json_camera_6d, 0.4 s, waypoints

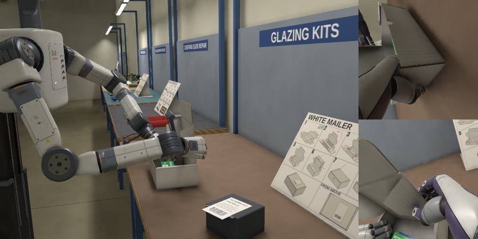R 42 101 1264, -14 23 96, 98 -9 16, 13, tips 16 40 120, 21 66 123, 4 68 124, -13 71 122, -28 73 109. L -47 191 1477, 59 73 35, -25 -25 94, 4, tips 15 -37 124, 20 -55 125, 3 -56 125, -13 -56 121, -28 -54 109. Base. Camera 480, -3 -98 -18
{"right": {"position": [0.042, 0.101, 1.264], "rotation": [-0.125, -0.968, 0.217, 0.983, -0.090, 0.162], "gripper": 0.013, "thumb": [0.016, 0.040, 0.120], "index": [0.021, 0.066, 0.123], "middle": [0.004, 0.068, 0.124], "ring": [-0.013, 0.071, 0.122], "little": [-0.028, 0.073, 0.109]}, "left": {"position": [-0.047, 0.191, 1.477], "rotation": [-0.769, 0.639, -0.039, -0.252, -0.246, 0.936], "gripper": 0.004, "thumb": [0.015, -0.037, 0.124], "index": [0.020, -0.055, 0.125], "middle": [0.003, -0.056, 0.125], "ring": [-0.013, -0.056, 0.121], "little": [-0.028, -0.054, 0.109]}, "base": [0.000, 0.000, 0.000]}

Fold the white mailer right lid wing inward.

{"right": {"position": [0.049, 0.098, 1.283], "rotation": [-0.126, -0.968, 0.218, 0.982, -0.091, 0.164], "gripper": 0.000, "thumb": [0.018, 0.058, 0.113], "index": [0.020, 0.046, 0.118], "middle": [0.005, 0.054, 0.121], "ring": [-0.013, 0.064, 0.120], "little": [-0.028, 0.063, 0.109]}, "left": {"position": [-0.046, 0.197, 1.480], "rotation": [-0.770, 0.636, -0.050, -0.269, -0.253, 0.929], "gripper": 0.000, "thumb": [0.020, -0.063, 0.113], "index": [0.020, -0.044, 0.120], "middle": [0.004, -0.052, 0.124], "ring": [-0.012, -0.051, 0.119], "little": [-0.027, -0.053, 0.108]}, "base": [0.000, 0.000, 0.000]}
